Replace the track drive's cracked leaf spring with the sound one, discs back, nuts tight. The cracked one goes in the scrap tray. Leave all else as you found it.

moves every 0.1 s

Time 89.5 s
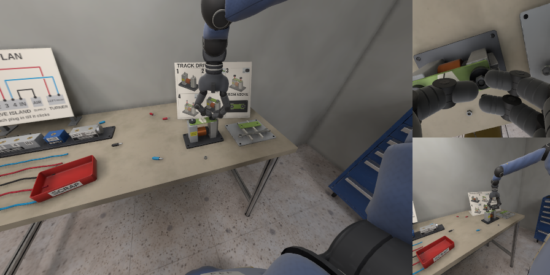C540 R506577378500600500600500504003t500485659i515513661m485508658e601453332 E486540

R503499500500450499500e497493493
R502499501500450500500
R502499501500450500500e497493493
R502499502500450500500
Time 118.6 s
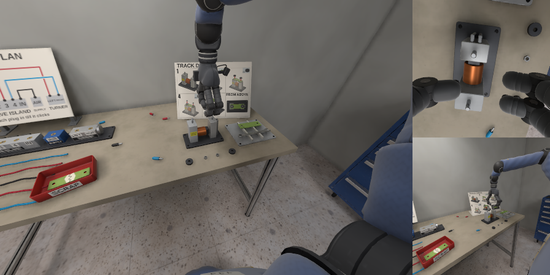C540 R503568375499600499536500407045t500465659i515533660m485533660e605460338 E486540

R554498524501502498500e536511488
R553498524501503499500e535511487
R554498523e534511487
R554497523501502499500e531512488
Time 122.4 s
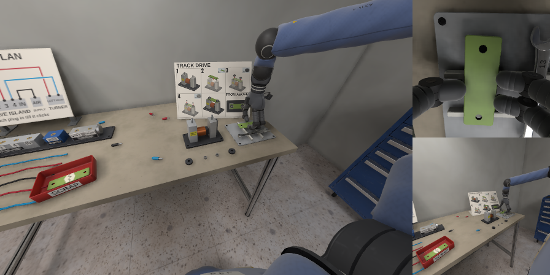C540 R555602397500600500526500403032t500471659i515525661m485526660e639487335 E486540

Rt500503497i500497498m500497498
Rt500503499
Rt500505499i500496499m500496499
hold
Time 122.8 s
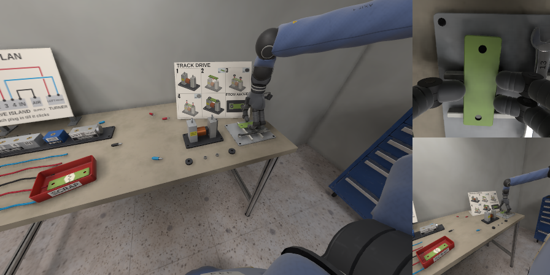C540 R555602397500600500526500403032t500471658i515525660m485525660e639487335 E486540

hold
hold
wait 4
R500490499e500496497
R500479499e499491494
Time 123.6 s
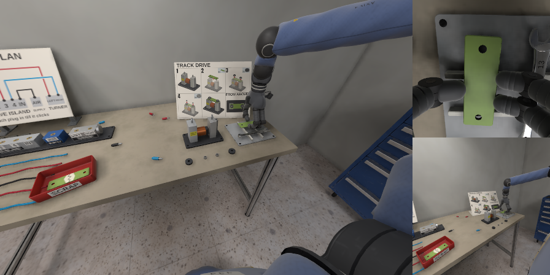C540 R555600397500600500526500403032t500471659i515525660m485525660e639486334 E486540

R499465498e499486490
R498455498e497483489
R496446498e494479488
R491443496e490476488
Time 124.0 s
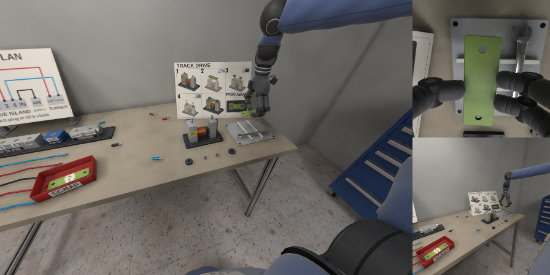C540 R554581397499600500526500403032t500471659i515525660m485525660e638479329 E486540

R476452491500499499500e482476495
R459466485499498499500e474478504
R446483481e469482512
R442494479499499500500e468486515
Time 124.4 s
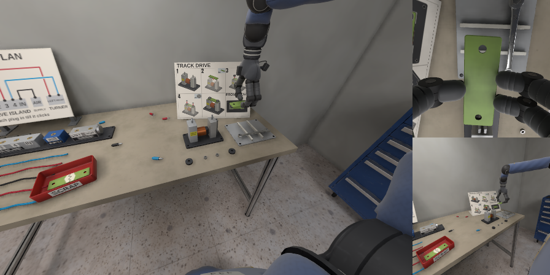C540 R537569391500600500528500404032t500471659i515525660m485525660e628468329 E486540

R441499478e467489516
R441499478500499501500e466490516
R440500478500498501500e464492517
R441500478e463493518
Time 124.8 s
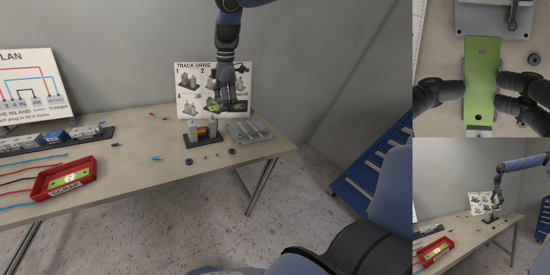C540 R513569382501600500530500405032t500471659i515525660m485525660e612462335 E486540

R446501480e465495516
R454503483e470498515
R468508488e480503513
R481510493
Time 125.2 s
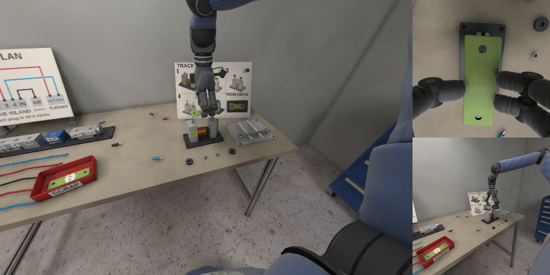C540 R497572376501600500530500405032t500471659i515525660m485525660e598460341 E486540

R492507496
R497502498500499501500
hold
hold
hold
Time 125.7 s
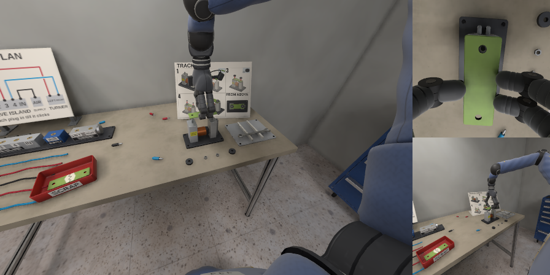C540 R495573376500600500531500405032t500471659i515525660m485525660e597461342 E486540

R499501498
R498503498501501501500
R498505498
R499505498
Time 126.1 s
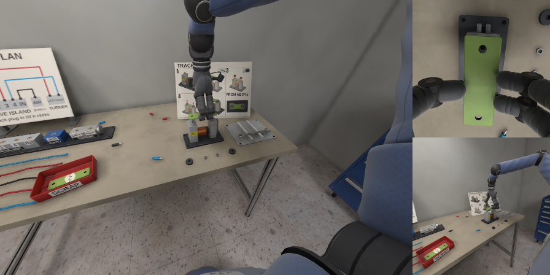C540 R495575376499600501530501405032t500471659i515525660m485525660e598462343 E486540

R499504499
R499503499
R500504499
R500504498
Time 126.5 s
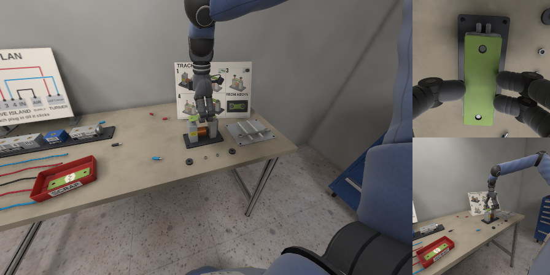C540 R495577376499600501530501405032t500471659i515525660m485525660e598463344 E486540

R499504499
R499504499
R499504499
R500504499
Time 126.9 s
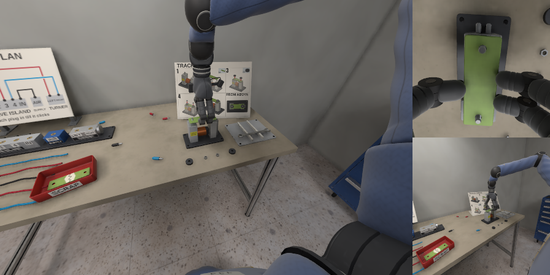C540 R495579376499600501530501405032t500471659i515525660m485525660e598464345 E486540

R499504499
R499504498t500504498m500498499
R499502498t500501500i500499500m500499500
Rt500499500i500501500m500501500
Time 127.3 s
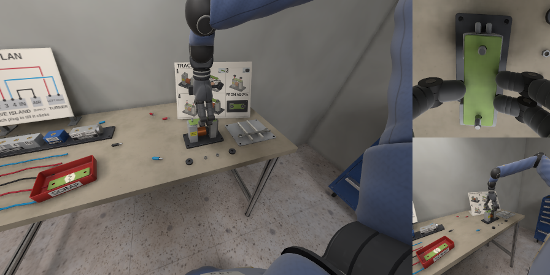C540 R495581375499600501530501405032t500471659i515525660m485525660e598465346 E486540

Rt500498500i500502500m500502500
Rt500496500i500504500m500504500
Rt500494500i500508500m500507500
Rt500496500m500506500
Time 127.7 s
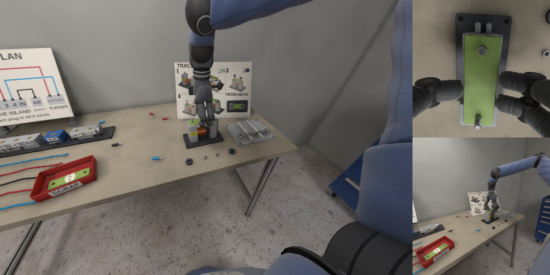C540 R495581376499600501530501405040t500467659i515529660m485529660e598465346 E486540

hold
hold
hold
R499486499t500504500i500495500m500495500e501493493
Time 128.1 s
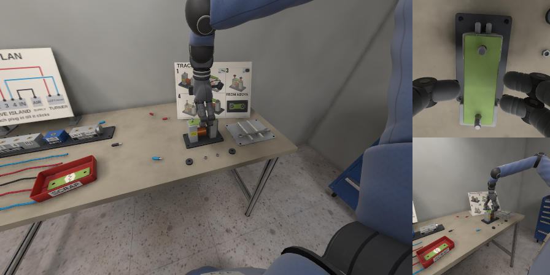C540 R495581375499600500530501405046t500465659i515534660m485533660e598465346 E486540

R502472497
R514466488i500495500m500495500
R530470478i500499500m500499500
R542482470t500503499i500498499m500499499e544499473
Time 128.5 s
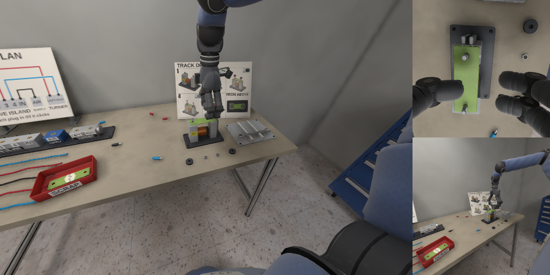C540 R504569370499600501530501405037t500469659i515529660m485528660e606461338 E486540

R547493466499500499500t500503500i500497500m500498500
R548503465t500501500i500499500m500499500
R545511467t500502499i500497499m500497499
R534528474t500500499i500499500m500499500e534521492
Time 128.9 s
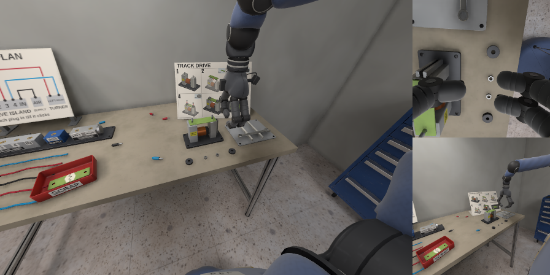C540 R523571356499600501530501405032t500472658i515526660m485526659e626465328 E486540

R521544483t500502499i500498499m500498499e518523507
R509554492498499498500t500500501i500500501m500500501e506524520
R503553497t500502500i500498500m500498500e499525525
R500543499t500501500i500499500m500500501e498521521
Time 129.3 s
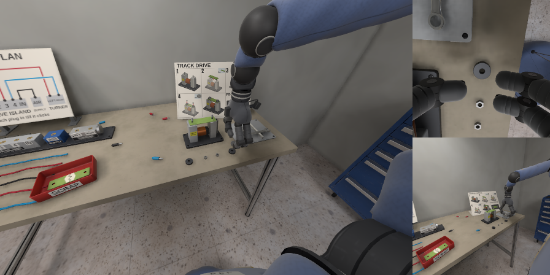C540 R527593353501600499531499405029t500473658i515525660m485525660e629474334 E486540

R500529498t500501500i500501500e501516514
R499514498i500501500m500501500e504510507
Re504505502
hold
hold
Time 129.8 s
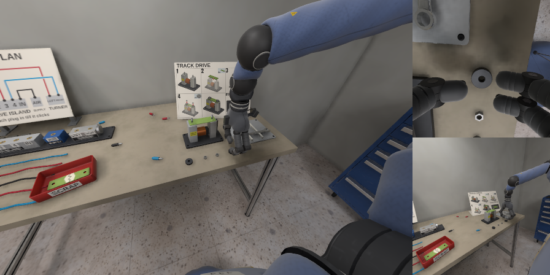C540 R527599353500600499531499405030t500473658i515525660m485525660e628478338 E486540

hold
R500507499
R500515499
R500518499
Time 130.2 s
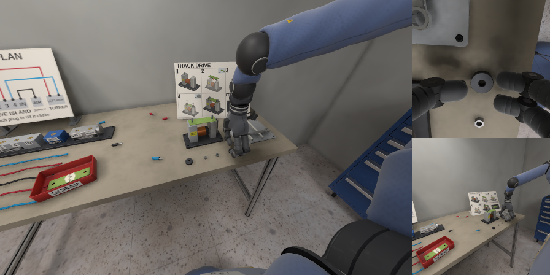C540 R527603354500600499531499405030t500473658i515525660m485526660e627479340 E486540

R499514498
R499507498
hold
hold
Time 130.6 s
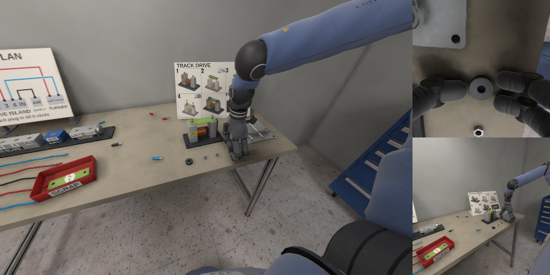C540 R527607353500600499531499405030t500473658i515525660m485526660e627482342 E486540

Rt500504500i500496500m500496500
Rt500505500i500495500m500495500
Ri500495500m500495500
Rt500503500i500495500m500495500
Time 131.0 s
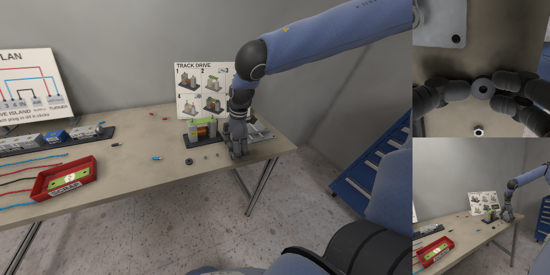C540 R527606353500600499531499405021t500477658i515521660m485521660e627482342 E486540

Rt500503500i500499500m500495500
Rt500499500m500500499
Rt500500499i500498499m500499499
Rt500502498m500498498
hold
Rt500503499i500497499m500497499
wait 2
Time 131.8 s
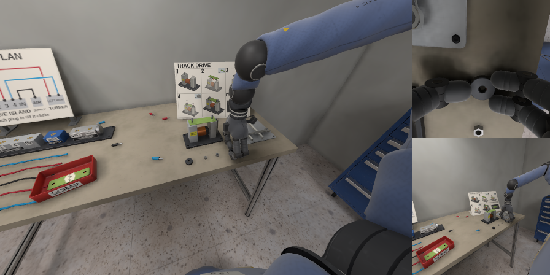C540 R527606353500600499531499405019t500478658i515520660m485520660e627482342 E486540

R499486499e506494492
R499472499i500497499e509488485
R499456499501500500500m500497499e511483478
R500448498501500500500e511481474
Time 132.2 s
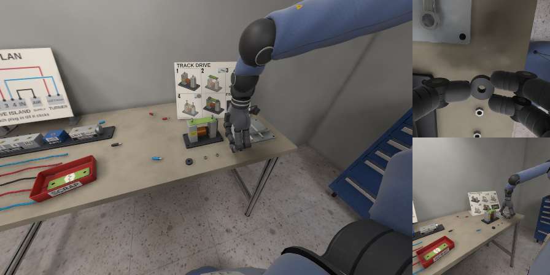C540 R527593353500600500531500405019t500478658i515519660m485519660e629477336 E486540

R499443499501500500500t500503499i500497499m500496499e510479473
R496443502502500500500t500504498e505480476
R486450512i500496498m500496498e492479486
R475461522501500500500e478480499
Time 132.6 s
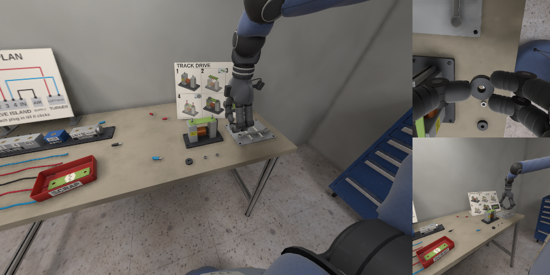C540 R523572357499600502531503405019t500478658i515519660m485519660e629467327 E486540

R465477533501500500500e466484513
R460490538502500500500e461489521
R460500538i500497498e461495524
R463504534502500501500e465499523
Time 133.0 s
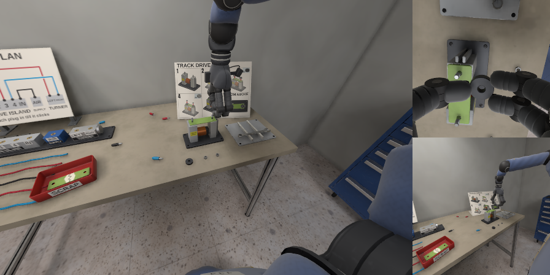C540 R508568372499600503531503405019t500478658i515519660m485519660e613461334 E486540

R474510524
R485513513502500501500
R494509505
hold
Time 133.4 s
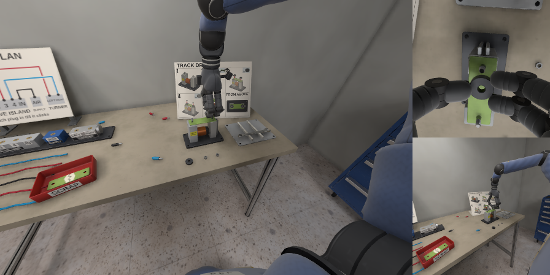C540 R502573378498600505531505405019t500478658i515519660m485519660e605462339 E486540

Rt500503499i500498500m500497499
R499499498501500500500
Ri500498499
R501500500m500497498
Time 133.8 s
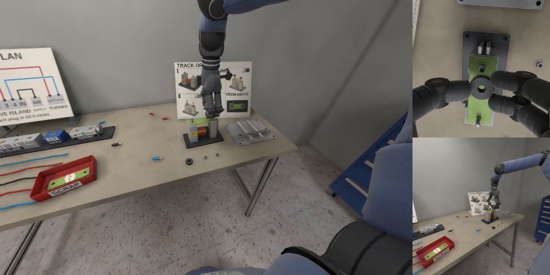C540 R502573378498600505531506405019t500478659i515519660m485519660e605462340 E486540

R504500501
R505500501
R505500501
R504500501
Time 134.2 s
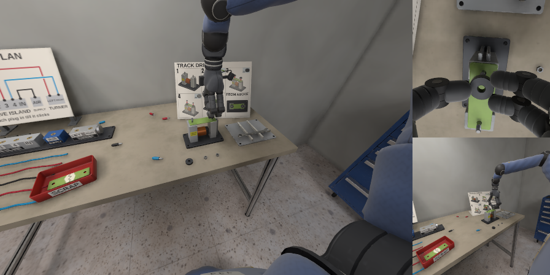C540 R504574379498600505531506405019t500478659i515519660m485519660e607463339 E486540

R504500501
R503501500
R502503500
R501504499
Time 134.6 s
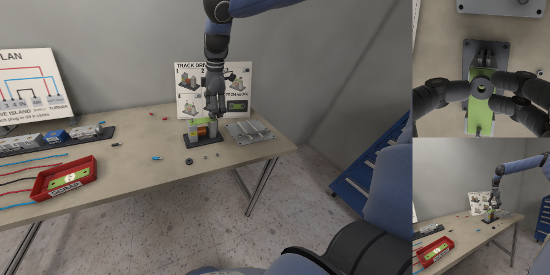C540 R506575380498600505531506405019t500478659i515519660m485519660e608464340 E486540

R500504499
R499504499
R499504499
R499504499
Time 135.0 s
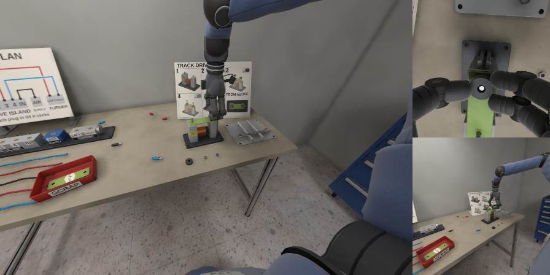C540 R506577380498600505531506405019t500478659i515519660m485519660e608465341 E486540

R499505499e501502502
R499505498
R499504498t500502499m500498499
Rt500501500i500499500m500499500
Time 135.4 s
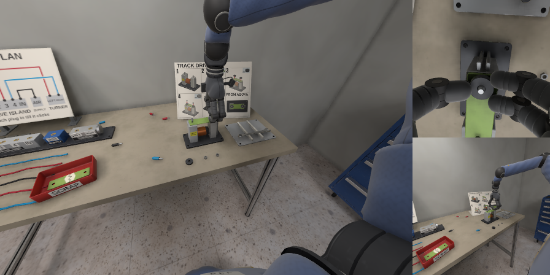C540 R506580379498600505531506405019t500478659i515519660m485519660e608466341 E486540

R500500499t500499500i500501500m500501500
Rt500498500i500503500m500502500
Rt500496500i500504500m500504500
Ri500505500m500505500
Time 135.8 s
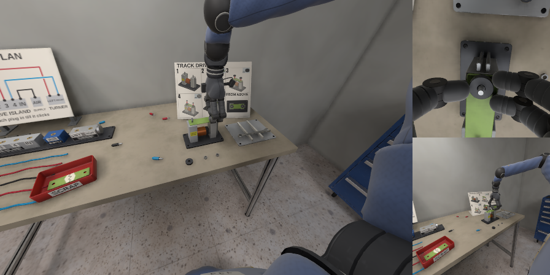C540 R506580379498600505531506405025t500475659i515522660m485522660e608466342 E486540

hold
Rm500502500
hold
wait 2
R499486499i500501500m500501500
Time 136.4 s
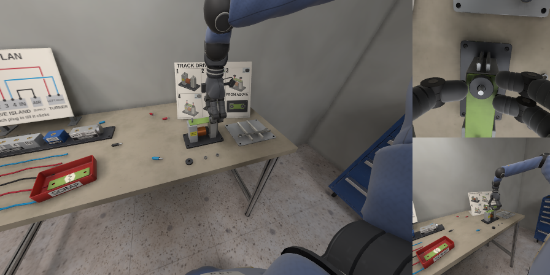C540 R506580379498600505531506405029t500473659i515525660m485525660e608466341 E486540

R497474496
R489470482499500500500
R481475468e490484490
R474484457499500499500e484485493
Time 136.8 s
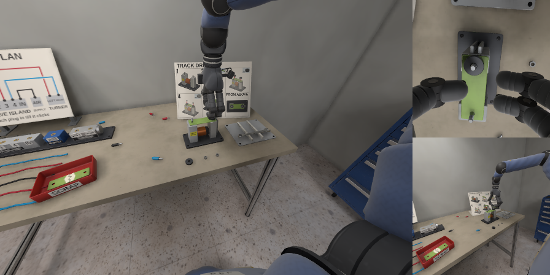C540 R502570373498600505531505405030t500473659i515526660m485525660e606461337 E486540

R471493452498500499500e482489499
R470499451e480492502
R471501451497500500500e479493504
R472507451497500500500e477497507
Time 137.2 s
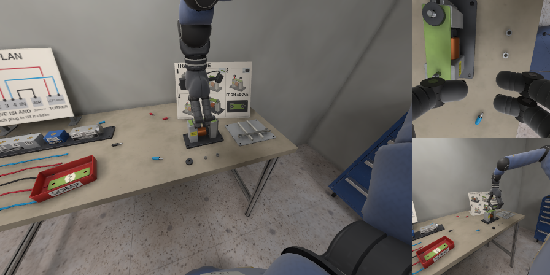C540 R490568353499600503530503405030t500473659i515526660m485525660e597455337 E486540

R473516455497500500500e475501512
R480532468497500500500e477511520
R488545482e481520527
R495552492e486527530
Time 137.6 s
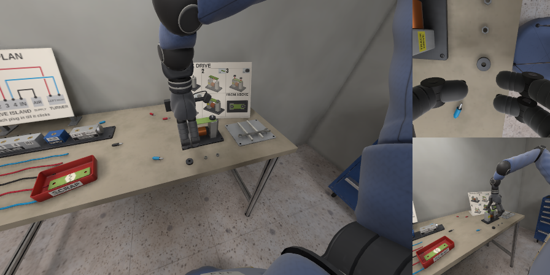C540 R482581340500600501530501405030t500473659i515526660m485525660e586457344 E486540

R499549497e488527528
R500539498e492523523
R500527498e495517516
R499514498e499510508
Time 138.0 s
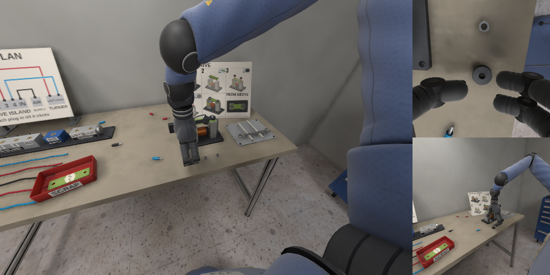C540 R482598339500600500530500405030t500473659i515526660m485525660e581466353 E486540

R499504499500500500500
hold
hold
R500508499
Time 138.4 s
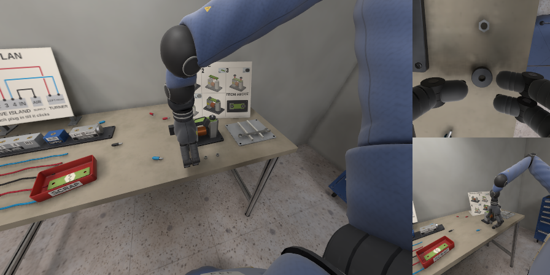C540 R482599339500600500530500405030t500473659i515526660m485526660e580466353 E486540

R501516499
R500518499
R500513499
R499507499
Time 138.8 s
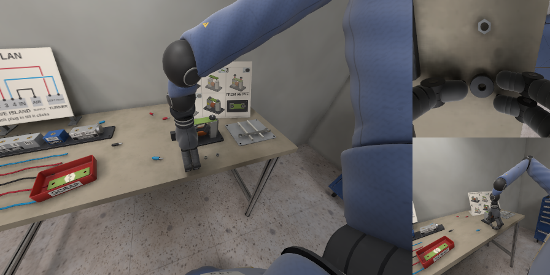C540 R483606339500600500530500405030t500473659i515526660m485525660e578470357 E486540

hold
hold
Rt500505500i500496500m500496500
Ri500495500m500495500
